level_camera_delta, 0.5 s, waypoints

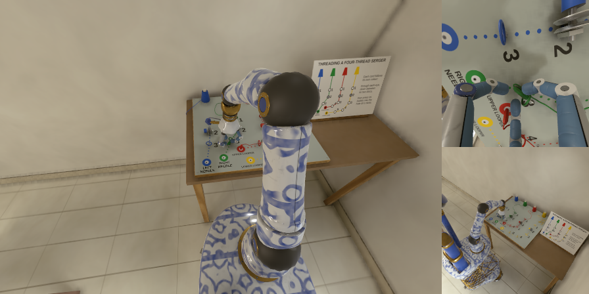R 32 582 496, -3 100 -2, 59 3 80, 25, tips 0 -20 133, 18 10 133, -17 10 133. Base. Head -6 51. Camera 1386, 0 78 62, 100 0 0

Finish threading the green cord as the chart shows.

R507521498500500500501t500500500i500500500m499500500 B500500500 E501500
